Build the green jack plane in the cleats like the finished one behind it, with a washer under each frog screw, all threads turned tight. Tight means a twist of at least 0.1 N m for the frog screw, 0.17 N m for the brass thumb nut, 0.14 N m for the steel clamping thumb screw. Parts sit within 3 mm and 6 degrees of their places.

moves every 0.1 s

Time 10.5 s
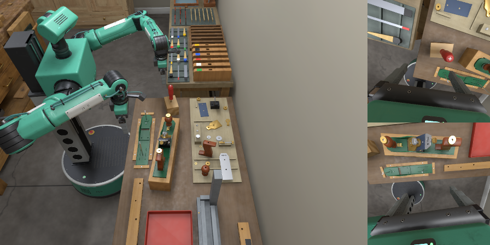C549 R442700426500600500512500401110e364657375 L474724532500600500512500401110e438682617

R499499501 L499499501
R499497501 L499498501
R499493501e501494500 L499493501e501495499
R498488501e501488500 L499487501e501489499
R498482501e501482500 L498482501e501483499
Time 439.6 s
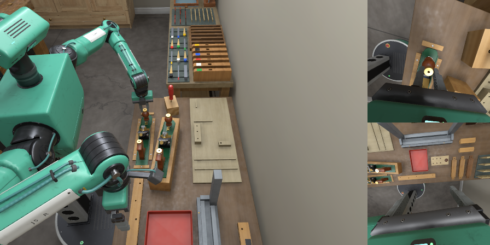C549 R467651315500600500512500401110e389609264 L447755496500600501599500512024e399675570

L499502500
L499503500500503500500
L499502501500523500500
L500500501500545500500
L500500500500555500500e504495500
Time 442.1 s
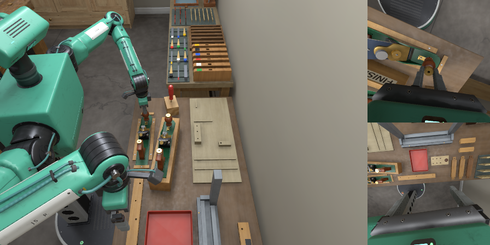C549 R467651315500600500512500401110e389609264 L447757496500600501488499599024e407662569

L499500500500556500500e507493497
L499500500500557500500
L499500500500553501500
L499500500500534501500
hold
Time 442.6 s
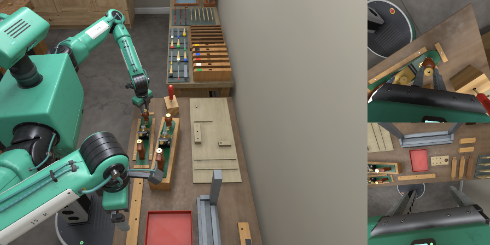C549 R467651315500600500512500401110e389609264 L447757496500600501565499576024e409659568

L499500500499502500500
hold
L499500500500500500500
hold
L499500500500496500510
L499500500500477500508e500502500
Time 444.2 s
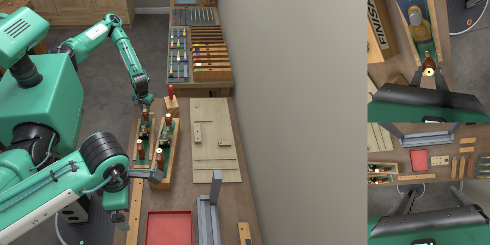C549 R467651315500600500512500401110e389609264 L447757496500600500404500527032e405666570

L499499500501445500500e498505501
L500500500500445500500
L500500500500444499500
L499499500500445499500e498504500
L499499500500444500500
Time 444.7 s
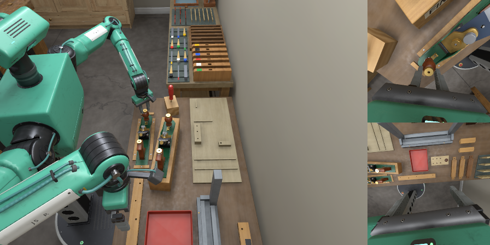C549 R467651315500600500512500401110e389609264 L447757496500600501428501431032e403669570

L499499500500444500500
L499500501500444500500
L499500501500445499500e498503500
L499500500500444499500
L499499500500445500500
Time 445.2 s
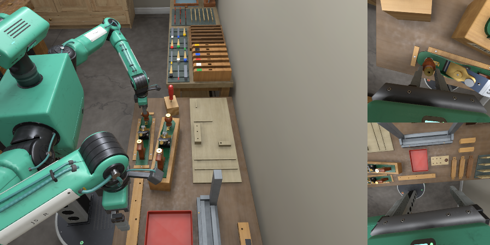C549 R467651315500600500512500401110e389609264 L447757496500600501523501403032e401672570

L499499500500444500500
L499499500500445499500e498503500
L499500500500444499500
L499499500500445500500
L498500500500448500500
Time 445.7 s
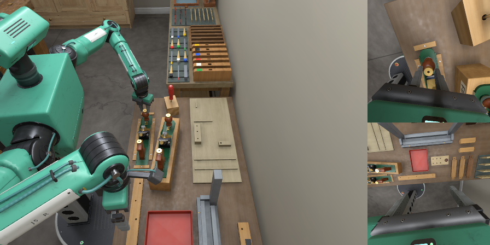C549 R467651315500600500512500401110e389609264 L447757496500600501596500471032e400675570

L499500501500467500500
L499499501500492500487e502497500
L499499500500522499500
L499499499500545500500
L500499499500555500500
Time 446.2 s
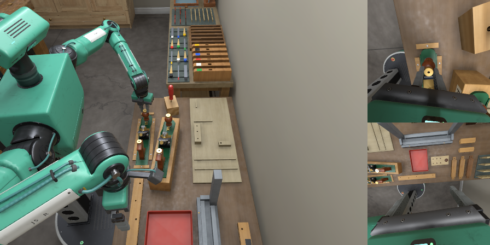C549 R467651315500600500512500401110e389609264 L447757496500600501595500467024e400674570

L499499499499558500500
L499499499499558500500e505493499
L499499499500558501500
L499499500500557500500
L499499500500557500500
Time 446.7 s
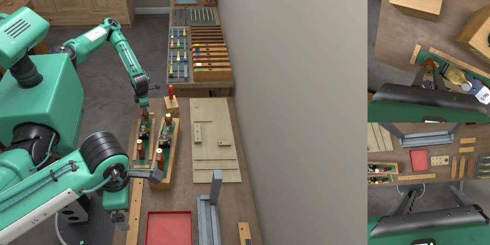C549 R467651315500600500512500401110e389609264 L447757496500600500516500401024e401672570

L499499500500557500500e506494498
L499499500500556501500
L499499500500557500500
L499499500500557500500
L499500500500557500500e506493499
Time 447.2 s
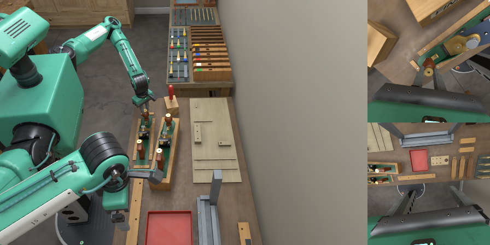C549 R467651315500600500512500401110e389609264 L447757496500600500421500438024e403669570

L499500500500557500500
L499500500500557500500
L499500500500557500500
L499500500500557500500e506494498
L499500500500557500500
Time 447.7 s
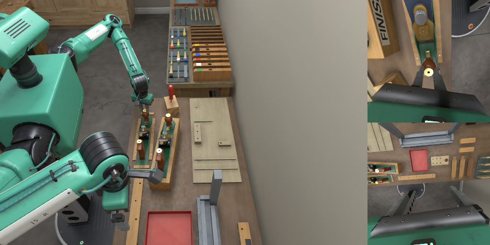C549 R467651315500600500512500401110e389609264 L447757496500600501408500539024e405666570

L499500500500557500500
L499500500500557500500e506493498
L499500500500557500500
L499500500500557501500
L500500500500556501500e507493498
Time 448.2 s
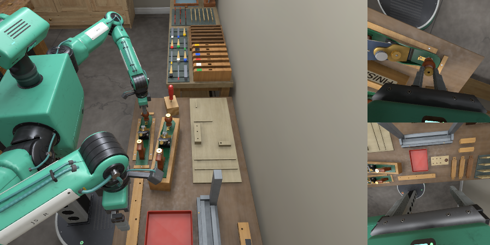C549 R467651315500600500512500401110e389609264 L447757496500600501489499599024e407662569

L500500500500557500500
L500500500500558500500e507491498
L500500500500553500500
L500500500499533500500
L499500500499512500500
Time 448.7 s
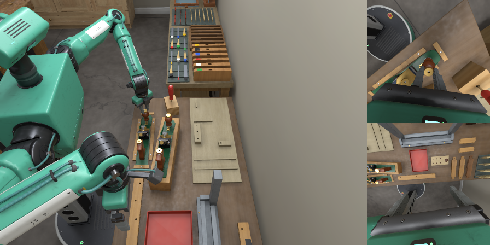C549 R467651315500600500512500401110e389609264 L447757496500600501573500568024e410658568

hold
hold
L499499499500476500510
L499499499500452500507
L499499499500444499500e497506501
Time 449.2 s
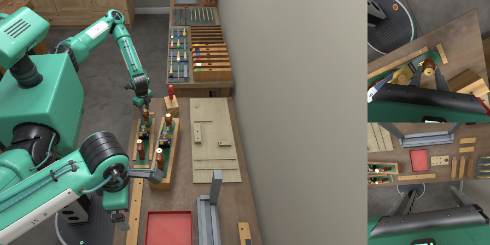C549 R467651315500600500512500401110e389609264 L447757496500600500547500588031e409660569

L499499500500443499500
L500499500500443500500
L499500500500443500500
L499500500501444500500e499506500
L500499500500443500500
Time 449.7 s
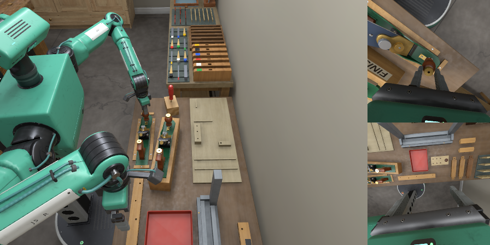C549 R467651315500600500512500401110e389609264 L447757496500600501446499584031e406664569

L500499500500442499500
L499500500501444499500e498505501
L499499500500444500500
L500499500500444500500
L499500501500443500500
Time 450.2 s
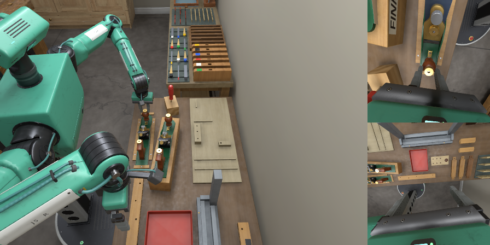C549 R467651315500600500512500401110e389609264 L447757496500600501400500493031e404667570

L499500500500443499500e499503500
L499499500500443499500
L500499500500444500500
L499500500500444500500
L499500500500443500500
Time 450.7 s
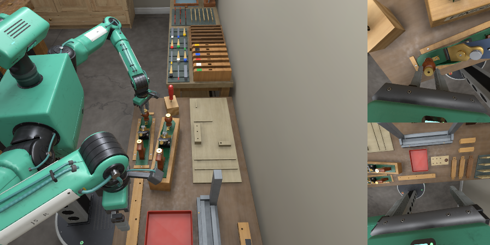C549 R467651315500600500512500401110e389609264 L447757496500600501457501410031e402670570

L499499500500442500500e498504500
L499499501500443500500
L499499501500444499500
L499500500500444499500e498504500
L499500500500443500500
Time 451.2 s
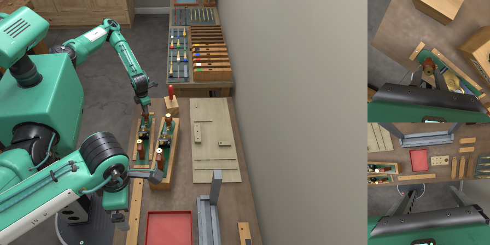C549 R467651315500600500512500401110e389609264 L447757496500600501559500419031e401673570

L499500500500443500500
L498499500500443500500
L498499500500447499500e498503500
L499499500500467499500
L500499500500493500487
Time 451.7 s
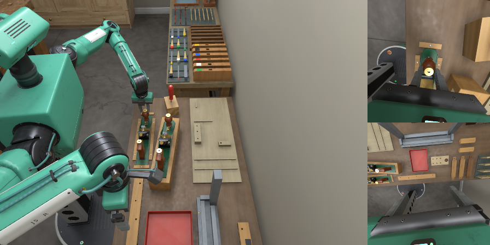C549 R467651315500600500512500401110e389609264 L447757496500600501600500498031e399675570

L499500500500522500500
L499500500500545500500
L500500500500555500500
L500500500500557500500e505495499
L500500500500557500500
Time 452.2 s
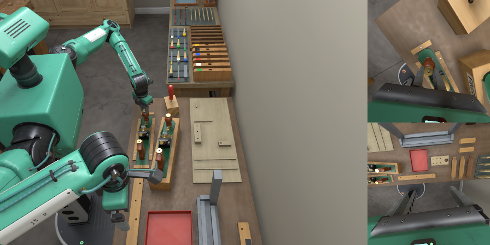C549 R467651315500600500512500401110e389609264 L447757496500600501572500430024e400673570

L500500500500557500500
L500500500500557501500e506495499
L500500500500557500500
L500500500500557500500
L500500499500557500500e507493499
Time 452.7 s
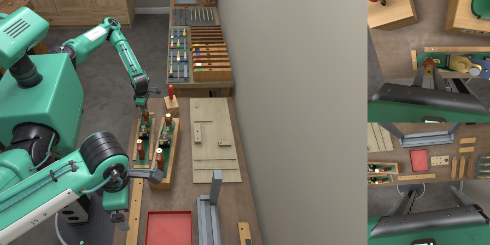C549 R467651315500600500512500401110e390609264 L447757496500600501473501404024e402671570

L500500499500557500500
L500500499500557500500
L500500499500557500500
L499500499499557500500e505494498
L499500499499558500500
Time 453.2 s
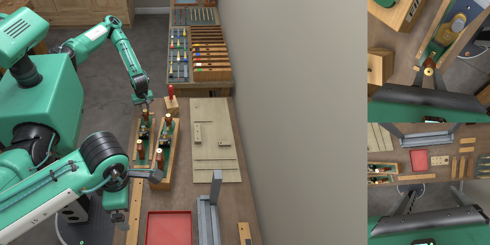C549 R467651315500600500512500401110e389609264 L447757496500600501403500476024e404667570

L499500499500557500500
L499500499500557500500
L499500499500557501500e508492498
L499500499500558501500
L499500499500558500500
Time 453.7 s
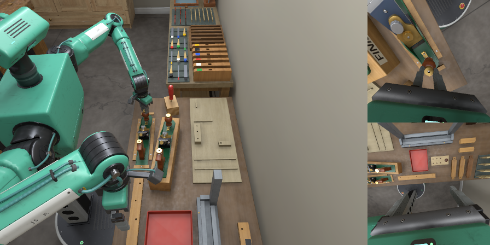C549 R467651315500600500512500401110e389609264 L447757496500600501433499574024e406664569

L499500499499557500500
L498500500499556501500e506491498
L498500500500557500500
L498500500500558500500
L499500500500557501500
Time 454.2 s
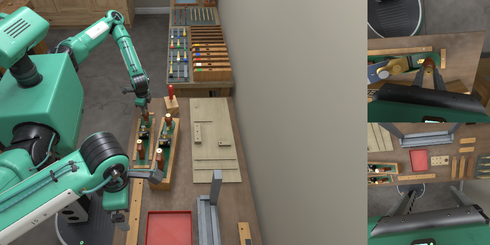C549 R467651315500600500512500401110e389609264 L447757496501600501533499595024e408660569

L499500500500553501500
L499500500500533500500
L499500500500512500500e503495500
hold
hold
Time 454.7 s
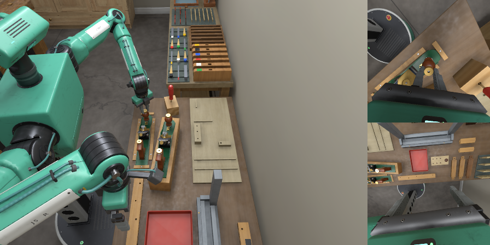C549 R467651315500600500512500401110e389609264 L447757496500600501575499567024e410658568

L498500500500476500510
L498500500500452500508
L498500500500443500500
L498500500500443500500e496506502
L498500500500442499500
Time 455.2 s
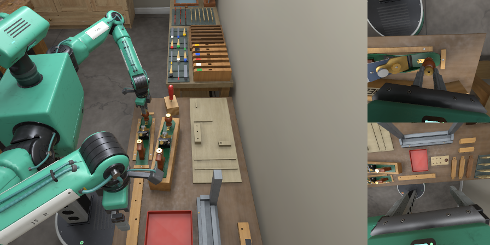C549 R467651315500600500512500401110e389609264 L447757496500600501508499600024e408661569

L498500500500442499500
L499500500500443500500
L500499500500443500500e499505500
L500499500500443500500
L500499500500443500500
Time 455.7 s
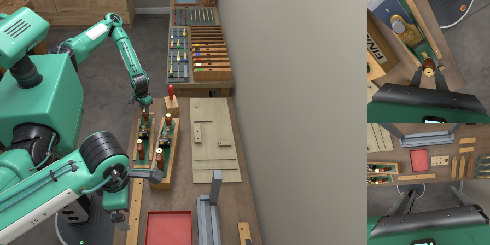C549 R467651315500600500512500401110e389609264 L447757496500600500416500555032e406665570

L499500500500443500500
L499500500501443499500e499505500
L499499500501443499500
L500499500500444500500
L499500500500443500500e498506500
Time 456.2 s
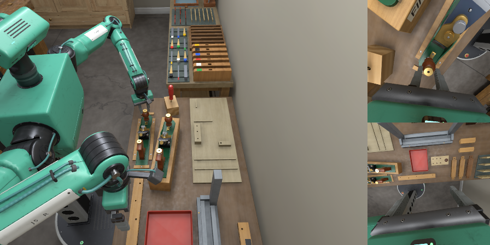C549 R467651315500600500512500401110e389609264 L447757496500600501412500453032e403669570

L499500501500444499500
L499499500500443499500
L499499500500443500500e499503500
L499500500500444500500
L500500500500443499500
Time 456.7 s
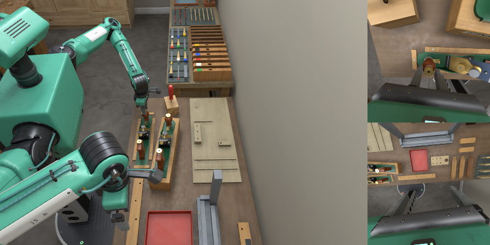C549 R467651315500600500512500401110e389609264 L447757496500600501498501400032e402671570

L499500501500443499500
L499499501500443500500e498504500
L499499500500443500500
L499499500500444499500
L499499500500444499500e496504501
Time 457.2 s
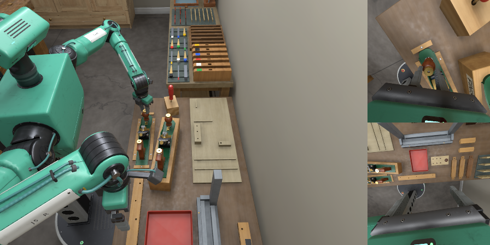C549 R467651315500600500512500401110e389609264 L447757496500600501587501450032e400674570

L498500500500448500500
L499500500500466500500
hold
hold
hold
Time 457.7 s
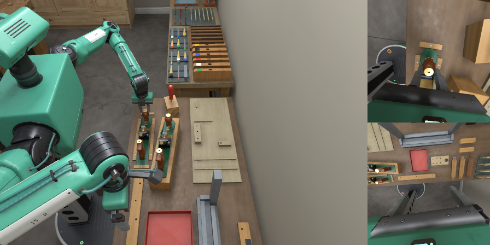C549 R467651315500600500512500401110e389609264 L447757496500600501600500498032e399675570

L499499500500523500468
L499499500500546500500e503494501
L500499500500555500500
L500499500500555500500
L500499500499556500500e504493500
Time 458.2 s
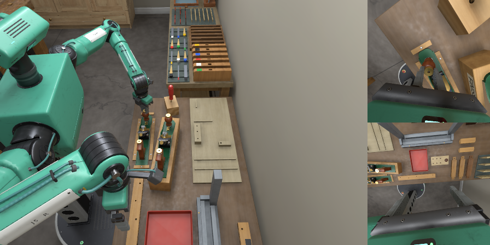C549 R467651315500600500512500401110e389609264 L447757496500600501572501431024e400674570

L500499500500556500500
L500499500500556500500
L500499500500556500500
L500499500500556500500
L500499500500553500500e506493499
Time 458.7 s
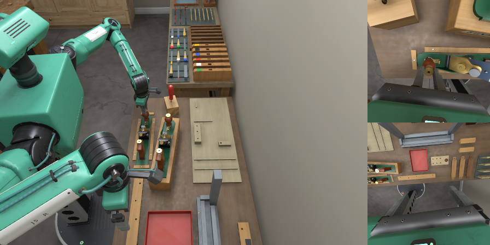C549 R467651315500600500512500401110e389609264 L447757496500600500476500403023e402671570

L500499500500540500500
L500499500500526500500
L500499500500520500500
L500499500500519500500
L500499500500518499500
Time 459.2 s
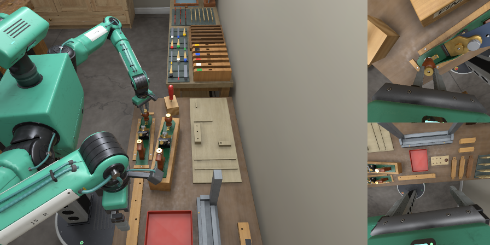C549 R467651315500600500512500401110e389609264 L447757496499600501429500430024e403669570

L500499500500521499500
L499499500500534500500
L499499500500548500500e506494498
L499499500500554500500
L499499500500556500500
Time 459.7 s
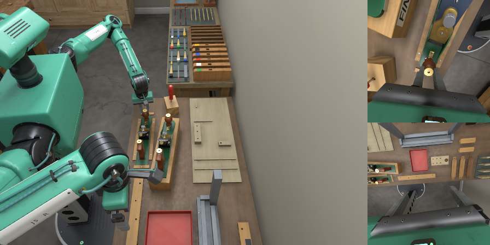C549 R467651315500600500512500401110e389609264 L447757496500600501400500492023e404667570

L499499500500556500500
L499499500500555500500e506492498
L499499500500556501500
L499499500500554501500
L499499500500541500500
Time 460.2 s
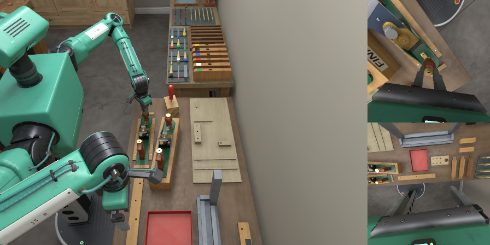C549 R467651315500600500512500401110e390609264 L447757496500600501442499582023e406664569

L499499500500527500500
L499499500500520500500
L499499500500518500500
L499499500500518500500e504495499
L499499500500521500500
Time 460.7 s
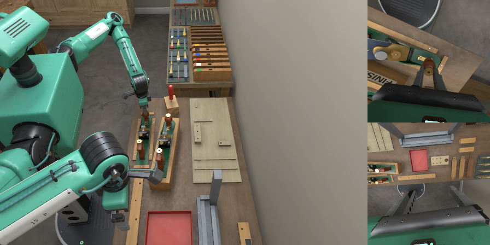C549 R467651315500600500512500401110e389609264 L447757496500600501481499598023e407662569

L499499500500534500500
L499499500500547500500
L499499500500554500500e506492498
L499499500500552501500
L499499500500532501500
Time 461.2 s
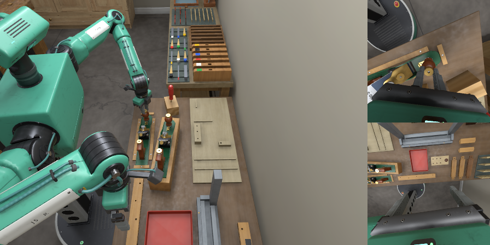C549 R467651315500600500512500401110e389609264 L447757496500600501559499581023e409659568

L499499500500512500500
hold
hold
L499499500500477500510
L499499500500453500508
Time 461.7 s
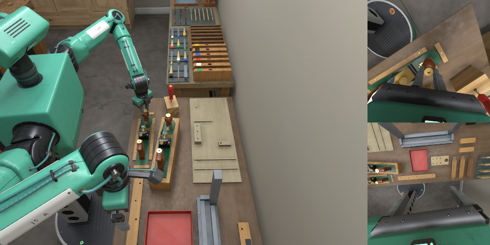C549 R467651315500600500512500401110e389609264 L447757496500600501557499582033e409660568

L499499500500445499500e496507501
L499500500500445499500
L499499500500444499500
L499499500500443500500e497505501
L500500500500445500500
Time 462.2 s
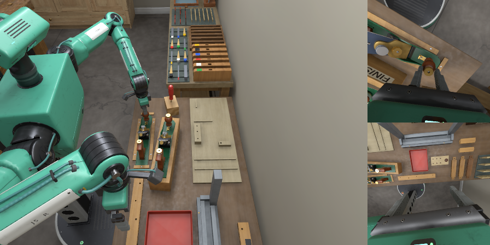C549 R467651315500600500512500401110e389609264 L447757496500600501458500591031e406663569

L500500500500445500500
L499500500500444500500
L499499500500444500500e498505500
L499499500501444499500
L500499500501444499500
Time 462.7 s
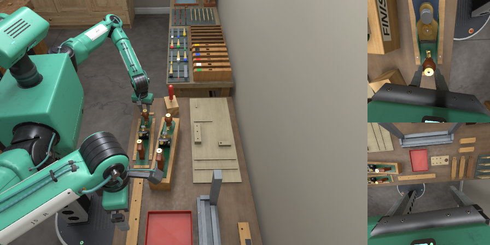C549 R467651315500600500512500401110e389609264 L447757496500600501400500509031e405667570

L499500500500444500500
L499500501500445500500e497504501
L499499500500444500500
L500499500500444499500
L499500500500444499500e498504500
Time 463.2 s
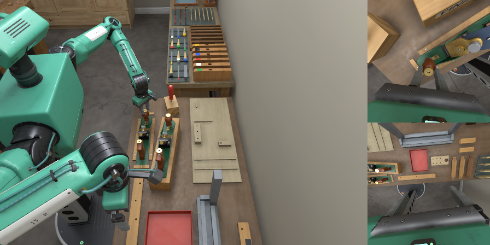C549 R467651315500600500512500401110e389609264 L447757496500600501442501418031e402670570

L499500500500444500500
L499499500500445500500
L499499500500444500500
L499499500500444499500e498504500
L499500501500444499500
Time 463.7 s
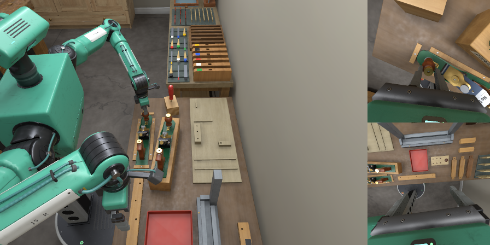C549 R467651315500600500512500401110e389609264 L447757496500600501542501409031e401673570

L499499501500444500500
L499499501500444500500
L499500500500445499500e498503500
L499500500500448499500
L499499500500467500500
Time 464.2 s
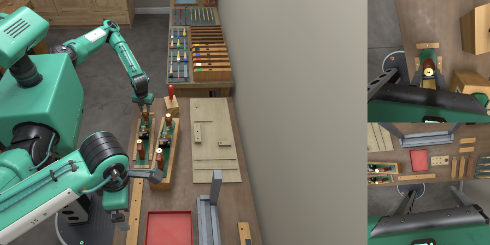C549 R467651315500600500512500401110e389609264 L447757496500600501599500489031e399675570

L499499500500488500500
L499499500
hold
hold
hold
L499500500500523500469
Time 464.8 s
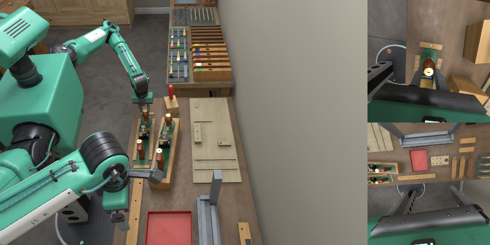C549 R467651315500600500512500401110e389609264 L447757496500600501600500499031e399675570

L500500500500547500500
L500500500500556500500e505494500
L500499500500555500500
L500499500500555500500
L500499500500555500500e506493499
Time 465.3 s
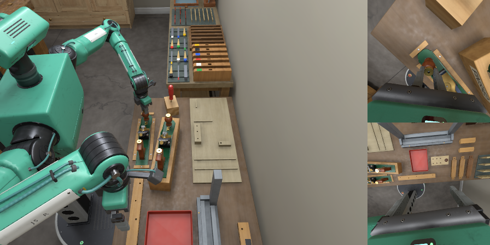C549 R467651315500600500512500401110e390609264 L447758496500600501556500417023e400673570

L500499500500556501500
L500499500500554501500
L500499500500541500500
L500499500500527500500
L500499500500520500500
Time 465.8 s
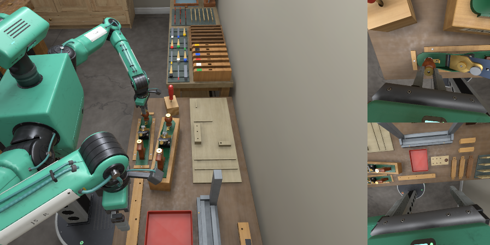C549 R467651315500600500512500401110e389609264 L447758496500600501477501403023e402671570

L500499500500518500500
L500499500500518500500
L500499500500521499500
L500499500500534500500e504496499
L500499500500547500500
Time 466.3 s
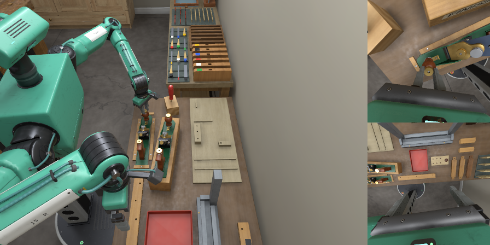C549 R467651315500600500512500401110e389609264 L447758496500600501437501422023e403670570

L500500499499553500500e505494499
L500500499499556500500
L500500499499556500500
L500500500500554500500e505492500
L500500500500541500500
